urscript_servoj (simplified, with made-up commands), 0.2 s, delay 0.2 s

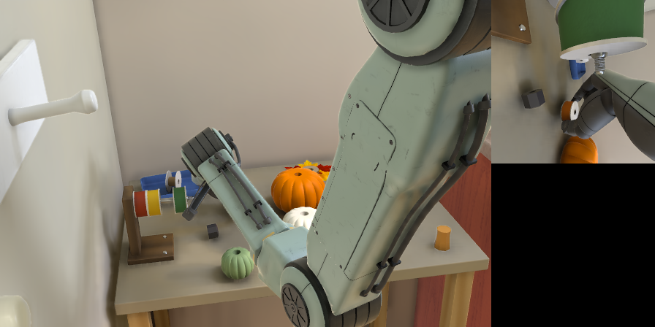R joints 5 15 91 -29 -62 -17, 686 -168 32, 2 -64 -77, 100 3 0, 25, tips 20 24 149, 20 85 150, 8 52 81, -13 49 72. Torso joints 531. Camera -188 354 613, 76 -48 -44, -55 -83 -5
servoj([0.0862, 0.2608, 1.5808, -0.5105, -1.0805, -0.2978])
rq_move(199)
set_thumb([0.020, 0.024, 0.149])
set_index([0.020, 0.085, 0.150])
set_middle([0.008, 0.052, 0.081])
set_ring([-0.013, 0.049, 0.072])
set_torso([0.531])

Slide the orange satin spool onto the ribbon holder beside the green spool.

servoj([0.1354, 0.2428, 1.7314, -0.3296, -1.1730, -0.2970])
rq_move(232)
set_thumb([0.020, 0.039, 0.146])
set_index([0.022, 0.072, 0.147])
set_middle([0.008, 0.053, 0.076])
set_ring([-0.013, 0.051, 0.068])
